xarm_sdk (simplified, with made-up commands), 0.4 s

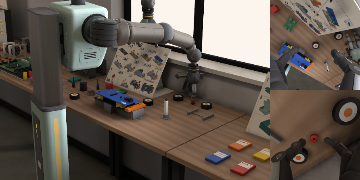R 674 -34 826, 1 3 -100, 38 93 4, 43, tips 0 -31 145, 23 103 129, 0 29 147, -23 102 129. L 530 199 1082, 0 -1 -100, 81 -59 1, 76, tips 0 47 144, 23 -103 129, 0 -46 146, -23 -103 129. Base. Camera -624 -1819 1623, 44 83 -33, 88 -47 0
right.set_servo_cartesian([674.0, -34.0, 826.0, 178.0, -0.3, 158.0])
right.set_gripper_position(289)
right.move_thumb(0.0, -31.1, 144.8)
right.move_index(23.0, 102.5, 129.3)
right.move_middle(0.0, 29.5, 146.5)
right.move_ring(-23.0, 102.4, 129.0)
left.set_servo_cartesian([530.3, 198.6, 1082.5, 179.6, 0.1, 53.7])
left.set_gripper_position(510)
left.move_thumb(0.0, 47.3, 144.4)
left.move_index(23.0, -102.8, 128.9)
left.move_middle(0.0, -46.0, 146.2)
left.move_ring(-23.0, -102.8, 128.9)
base.move(0.0, 0.0, 0.0)

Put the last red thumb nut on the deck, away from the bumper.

right.set_servo_cartesian([679.6, -37.7, 815.1, 178.0, -0.4, 157.7])
right.set_gripper_position(292)
right.move_thumb(0.0, -31.6, 144.8)
right.move_index(23.0, 102.7, 129.6)
right.move_middle(0.0, 29.6, 146.4)
right.move_ring(-23.0, 102.5, 128.9)
left.set_servo_cartesian([530.3, 198.5, 1082.5, 179.6, 0.1, 53.7])
left.set_gripper_position(512)
left.move_thumb(0.0, 47.7, 144.4)
left.move_index(23.0, -102.9, 129.2)
left.move_middle(0.0, -46.3, 146.2)
left.move_ring(-23.0, -102.9, 129.2)
base.move(0.1, -0.1, 0.0)
